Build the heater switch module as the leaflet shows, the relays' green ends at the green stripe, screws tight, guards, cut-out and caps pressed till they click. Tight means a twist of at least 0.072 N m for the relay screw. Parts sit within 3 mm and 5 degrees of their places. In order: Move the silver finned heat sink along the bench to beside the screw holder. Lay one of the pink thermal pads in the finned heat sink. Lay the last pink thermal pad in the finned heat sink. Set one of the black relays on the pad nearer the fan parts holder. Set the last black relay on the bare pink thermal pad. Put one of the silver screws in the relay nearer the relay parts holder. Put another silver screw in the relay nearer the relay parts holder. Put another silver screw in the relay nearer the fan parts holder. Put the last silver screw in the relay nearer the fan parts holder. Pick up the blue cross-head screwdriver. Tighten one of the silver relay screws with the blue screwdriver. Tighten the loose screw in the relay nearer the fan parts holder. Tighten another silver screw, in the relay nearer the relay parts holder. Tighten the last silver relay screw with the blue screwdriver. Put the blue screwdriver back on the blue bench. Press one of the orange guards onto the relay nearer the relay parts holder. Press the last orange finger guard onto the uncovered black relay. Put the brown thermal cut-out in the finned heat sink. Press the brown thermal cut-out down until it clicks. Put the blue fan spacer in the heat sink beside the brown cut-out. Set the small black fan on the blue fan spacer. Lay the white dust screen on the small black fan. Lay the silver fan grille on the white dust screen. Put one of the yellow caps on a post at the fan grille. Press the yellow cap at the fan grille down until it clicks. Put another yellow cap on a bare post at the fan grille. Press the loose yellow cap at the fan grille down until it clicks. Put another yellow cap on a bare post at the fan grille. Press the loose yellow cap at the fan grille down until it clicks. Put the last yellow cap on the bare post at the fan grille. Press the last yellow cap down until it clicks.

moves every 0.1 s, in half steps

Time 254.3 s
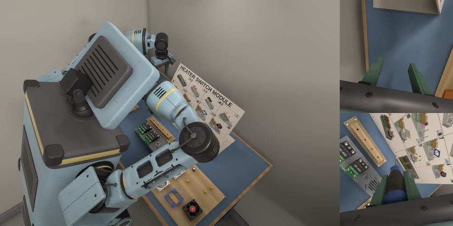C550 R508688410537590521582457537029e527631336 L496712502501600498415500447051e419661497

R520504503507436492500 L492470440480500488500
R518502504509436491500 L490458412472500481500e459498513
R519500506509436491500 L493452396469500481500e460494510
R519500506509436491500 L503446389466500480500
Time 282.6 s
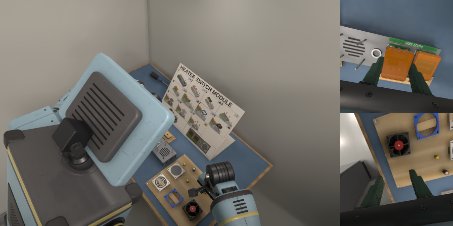C550 R546713325500600500441500581052e556661249 L487723407499600501437499577049e422675446

hold
L501508502
L501514502
L501514502
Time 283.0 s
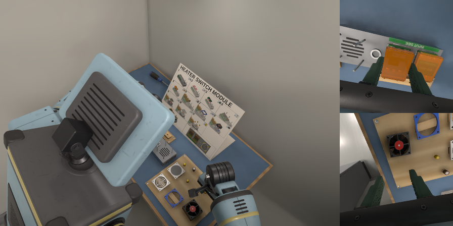C550 R546713325500600500441500581052e556661249 L488725407499600501437499578049e422676446

L501510502
L500510500
L500508500
hold
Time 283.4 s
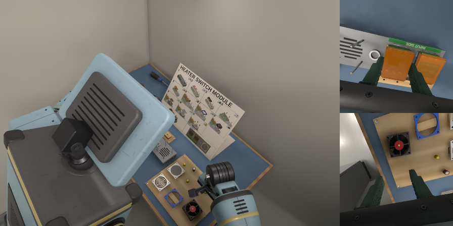C550 R546713325500600500441500581052e556661249 L488727407499600501437499578049e422677446

L500502500
hold
hold
L500510500
L500522500
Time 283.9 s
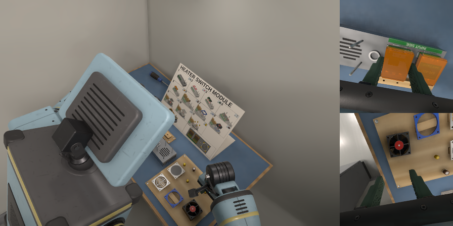C550 R546713325500600500441500581052e556661249 L488729407499600501437499578049e422677445

L500528500
L500534500
L500536500
hold
hold
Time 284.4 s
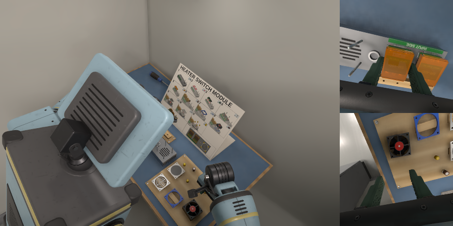C550 R546713325500600500441500581052e556661249 L488729407500600501437499578049e422678445

hold
L498526501
L500516500
L500506500
L500498500
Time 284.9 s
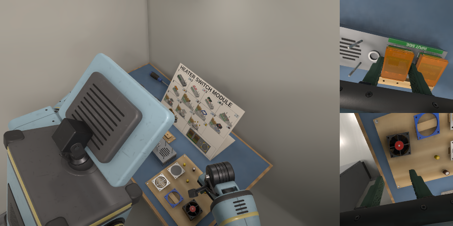C550 R546713325500600500441500581052e557661249 L488729407500600501437499578049e422678446

L500496500
hold
hold
hold
L500496500498502501510
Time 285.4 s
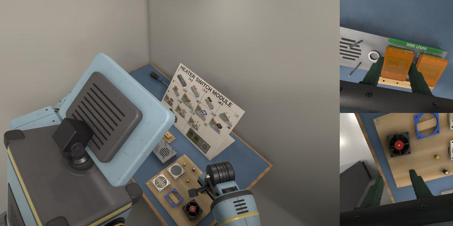C550 R546713325500600500441500581052e556661249 L488729407500600501437499578049e422678446

L500496500498502501506
hold
hold
R499502503500502500479 L500498500
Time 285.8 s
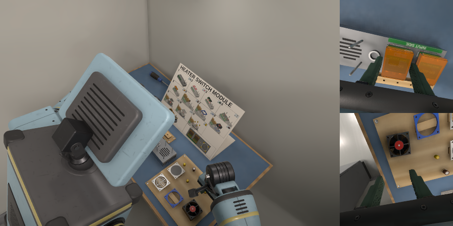C550 R546713325500600500441500581052e556660249 L488728407500600500437499578055e422678446

R497504511500508500500 L499484498
R495506523500520500500 L496466505
R492512543500536500500 L476452527e471470509
R488518561500552500500 L455450555e439468518
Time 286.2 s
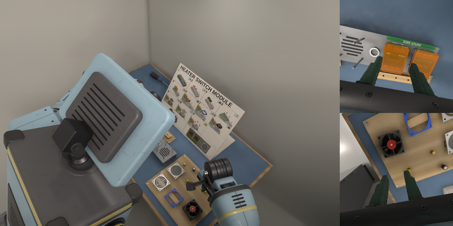C550 R546714330500600500454500589031e558660254 L486721409499600501437499578055e419674446

R483520573501560502500 L433462578e407478521
R482522576501564502500 L420480592
R485520577500564500500 L418486595
R484520575500564500500 L420488594
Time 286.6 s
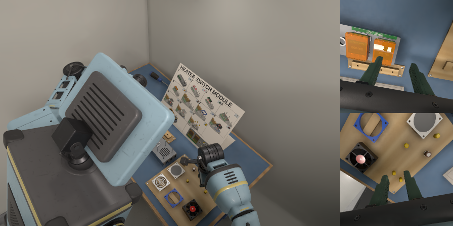C550 R542718344499600500493500600031e559661272 L472715425500600500437500578055e397671450

R485520577500566500500e493498579 L421488593
R484522575500566500500e490500576 L426490586
R485528572503560501500e487506569 L446492564
R486536562503552501500e487514560 L468494538502498499500
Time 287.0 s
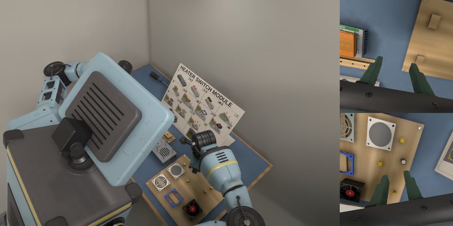C550 R539724363500600500546500589031e557661289 L454713445500600500438500578055e379671448

R493540538502534499500 L487498518
R498536513 L497500506500500500500
R501520502
hold
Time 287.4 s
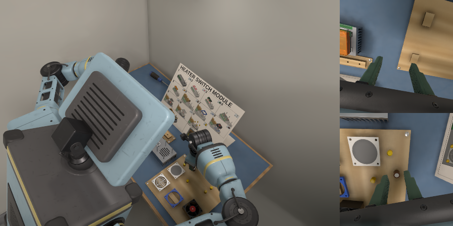C550 R538731368500600500559500581031e556665294 L453712448500600500437500578055e377670448

hold
hold
R504514495
R507528492498500501500
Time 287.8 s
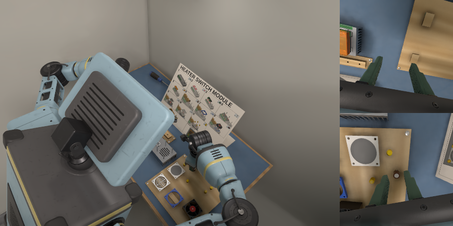C550 R538733367500600500559500581031e556665294 L452713448500600500437500578055e377670448

R507534492
R504530498
R500520500
hold
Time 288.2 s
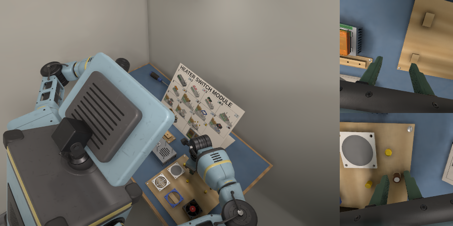C550 R539738367500600500559500581031e556669294 L453713448500600500437500578055e377670448

R500500500
hold
R500500500500500500469
hold
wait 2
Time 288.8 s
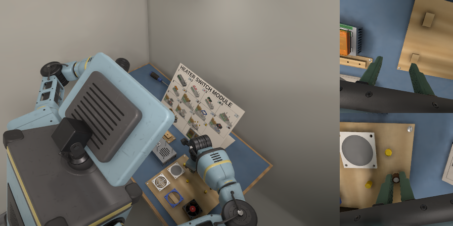C550 R539738367500600500559500581014e556669294 L453713448500600500437500578055e377670448

R500498500
R500486500
R498468501
R489444508500502500500
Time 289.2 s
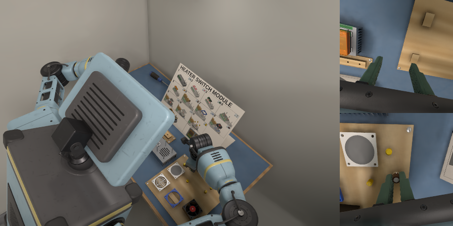C550 R539735367500600500559500581013e556667293 L453713448500600500437500578055e377670448

R474426519500506500500
R450426534500508500500
R428440548500512500500e474466560
R416458560500514500500e464468575
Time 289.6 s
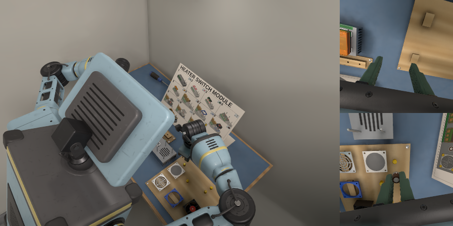C550 R531721372500600500562500578013e553659301 L453713448500600500437500578055e377671448

R409470563500516500500
R408474564501516502500
R408476564501516502500
R409478563503516501500
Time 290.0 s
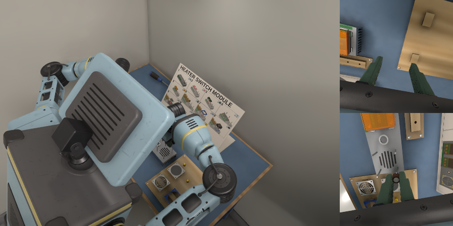C550 R509714388499600500572501569013e542655319 L453712448500600500437500578055e377671448

R413490562502514499500
R437528544500510500500
R467564523
R490564508503502501500
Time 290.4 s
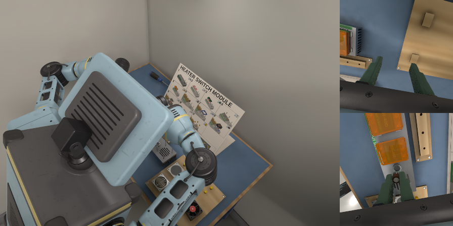C550 R495719398500600500577500563013e532658330 L452713448500600500437500578055e377671448

R500542500
R502518499
R500506500
R500502500
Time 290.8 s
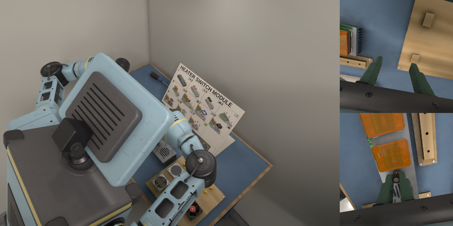C550 R495725398500600501578500563013e532661331 L453712448500600500437500578055e377671448

hold
hold
R503504496498500501500
R504508495
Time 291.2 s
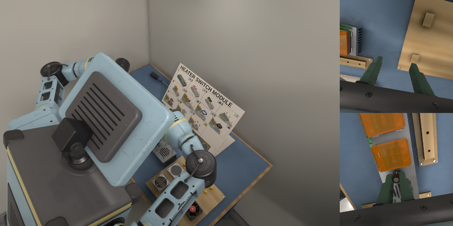C550 R495725397500600500578500563013e533662331 L453713448500600500437500578055e377671448

R507510496498500501500
R505510497499500503500
R504510498
R502508499
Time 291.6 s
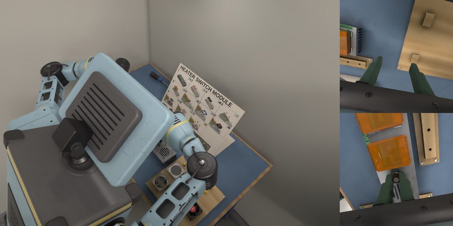C550 R496728397498600500578502563013e534663330 L453713448500600500437500578055e377671448

R500508500
R500508500
R500506500
hold
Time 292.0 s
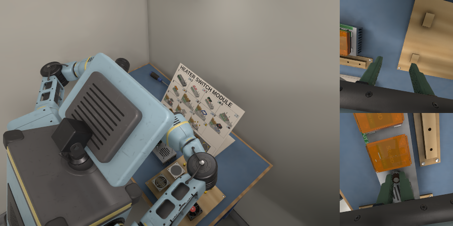C550 R496729397498600500578502563013e534664330 L453713448500600500437500578055e377671448

hold
hold
R500502500
R500506500500500500510
hold
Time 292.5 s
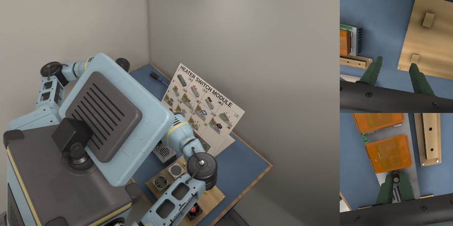C550 R496730397498600500578502563021e534664330 L453713448500600500437500578055e377671448

hold
hold
R500498500
R500492500
R500484500e499482498
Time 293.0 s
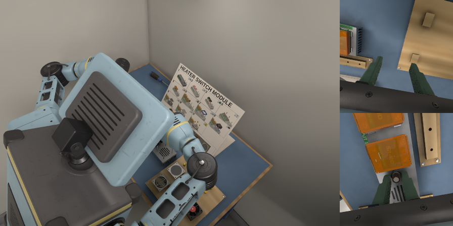C550 R496729397498600500578502563023e534664330 L453713448500600500437500578055e377671448

R500480500e496480502
R500480500e499484498
R500488500e500496500
hold
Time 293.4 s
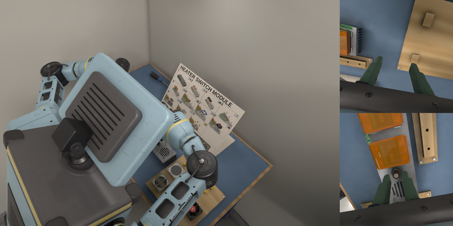C550 R496725397498600500578502563023e533661330 L453713448500600500437500578055e377671448

hold
R500498500500500500476
hold
hold
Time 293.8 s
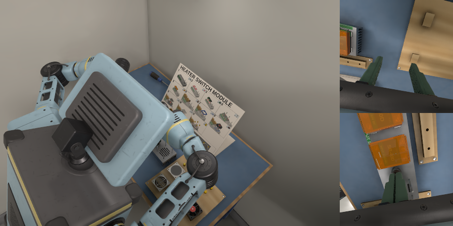C550 R496725396498600499578502563000e533661330 L453713448500600500437500578055e377671448

hold
R500502500
R500512500
R500524500
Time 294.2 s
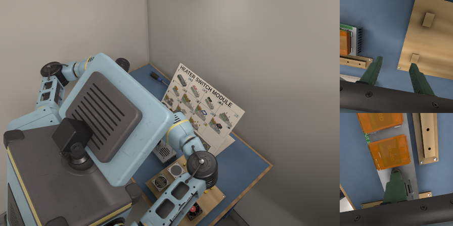C550 R496727397498600500578502563000e533662330 L453713448500600500437500578055e377671448

R500528500
R500534500
R500536500 L501502502
hold
hold
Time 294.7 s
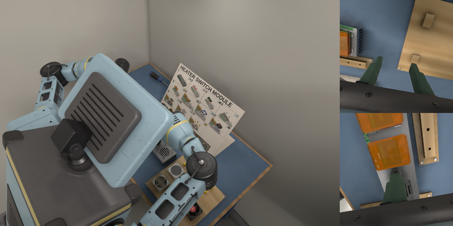C550 R496727396499600500578501563000e533662330 L452712447500600500437500578055e377671448

hold
R500518500
R500498500
R502456495
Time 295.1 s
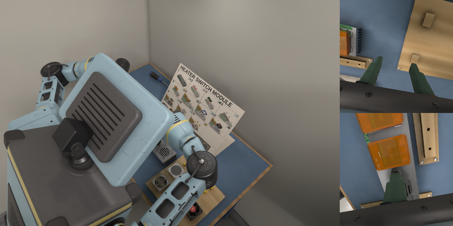C550 R496726396498600499578502563000e533662330 L453713448500600500437500578055e377671448

R506418481
R517434440
R528476402
R537506384500500500500
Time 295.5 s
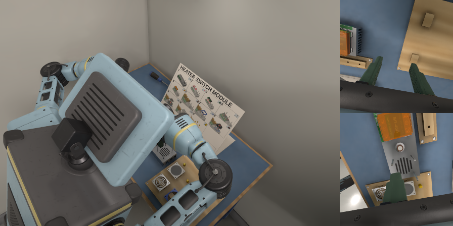C550 R501715381499600500578501563000e541655320 L452712448500600500437500578055e377671448

R537516381499498498540e561494403
R536522378499498498540e553496398
R535522381500500500540
R535522381498500501540
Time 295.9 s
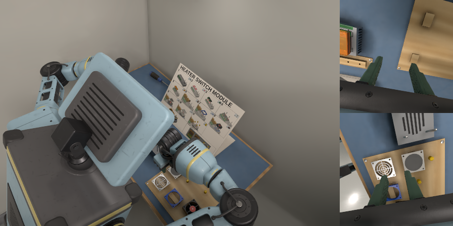C550 R509719356500600501577500563040e553655297 L452712448500600500437500578055e377670448

R535524381498498501540
R531534394497498499527
R525546413e515524412
R514546451500500500500e505520451
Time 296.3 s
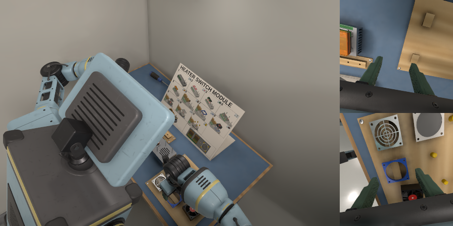C550 R515727335500600500577500564075e559660275 L453713447500600500437500578055e377671448

R504538482
R501522497
R501508502
hold
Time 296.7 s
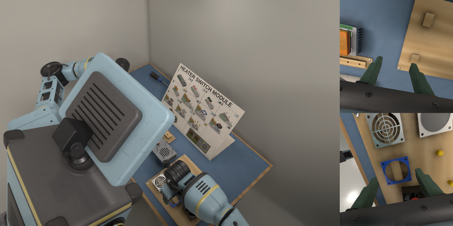C550 R515731334500600500577500564075e559662272 L453712448500600500437500578055e377671448

hold
R500514500
R502528499
R502534499
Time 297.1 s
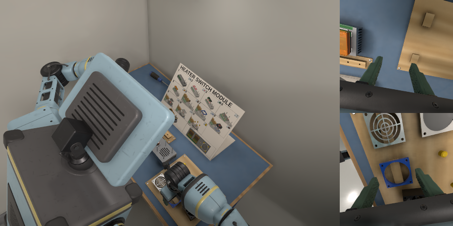C550 R515735334500600500577500564075e559664273 L453713448500600500437500578055e377671448

R501530502
R500518500
hold
R500500500
hold
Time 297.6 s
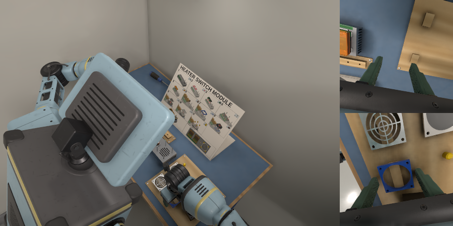C550 R515738334500600500577500564075e560667273 L453712448500600500437500578055e377671448

R500500500500500500460
R500500500500500500460
R500500500500500500460
R500500500500500500490
R500498500500500500490
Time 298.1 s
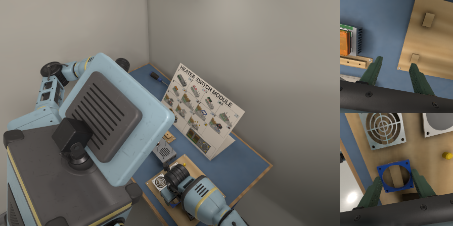C550 R515738334500600500577500564059e560667273 L453713448500600500437500578055e377671448

R500486500500500500490
R499470507
R496454530
R488444557498500501500
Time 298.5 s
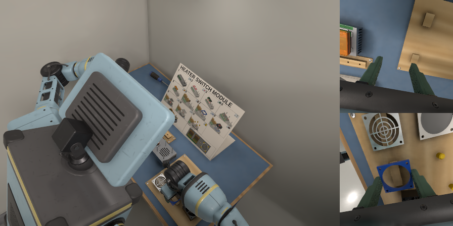C550 R515732336500600501577500564059e559664275 L453712447500600500437500578055e377671448

R482446583497502499500e485466586
R480454600e475464600
R480460605
R479460607500500500500
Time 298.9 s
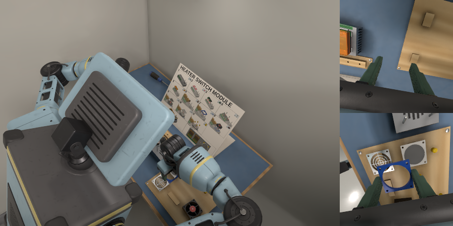C550 R511723354500600499578501563059e554657295 L453712448500600500437500578055e377670448

R478462606
R478460606
R480470600
R484484587
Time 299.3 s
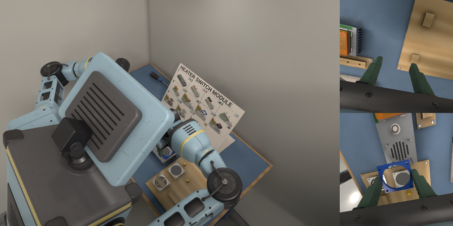C550 R506714380500600498577501563059e545654314 L453713448500600500437500578055e377670448

R491506550500502500500
R498522517
R501520502
hold
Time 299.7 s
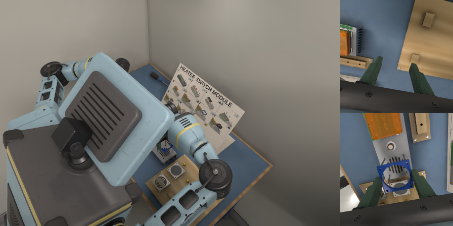C550 R505716386499600498578502563059e541656320 L453713448500600500437500578055e377670448

hold
hold
R500508500502500499500
R499514498503500501500
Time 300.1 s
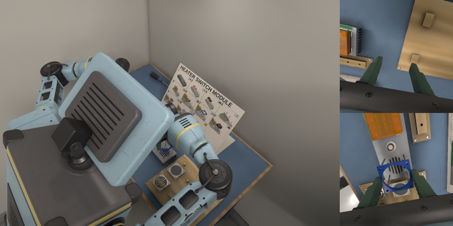C550 R505717386500600499578501563059e541657320 L453713448500600500437500578055e377670448

R499516498503500501500
R499514498503498501500
R500514500
R500512500
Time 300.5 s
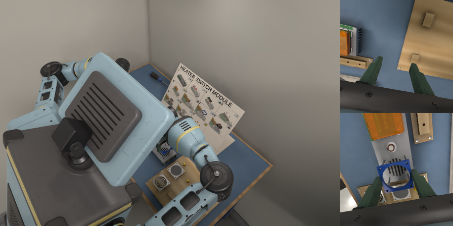C550 R505720386499600500577500563059e542659319 L453713448500600500437500578055e377670448

R500512500
R499512498
hold
hold
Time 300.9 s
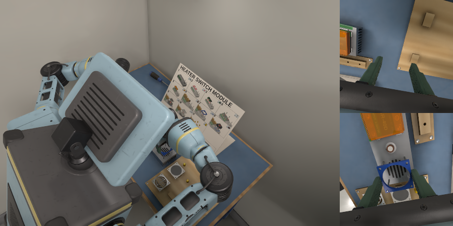C550 R505722386499600501578500563059e542660319 L453713448500600500437500578055e377670448

hold
R500510500e500498500
R499520498
R499530498
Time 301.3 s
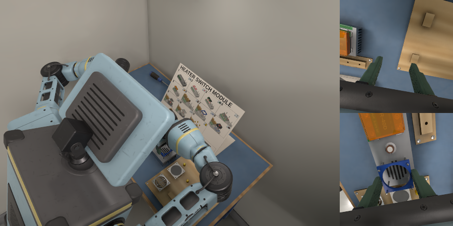C550 R505725386499600501578500563059e542660319 L453713448500600500437500578055e377671448

R499538498
R499536498
R500526500
R500512500
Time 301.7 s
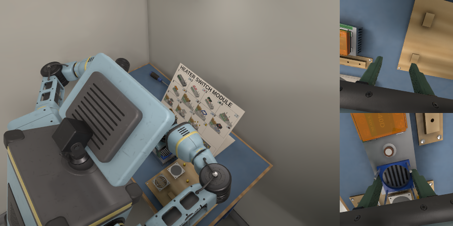C550 R505732386499600500578500563059e543664320 L453713448500600500437500578055e377671448

R500504500500500500510
R500500500500500500509
hold
R500500500
R500498500
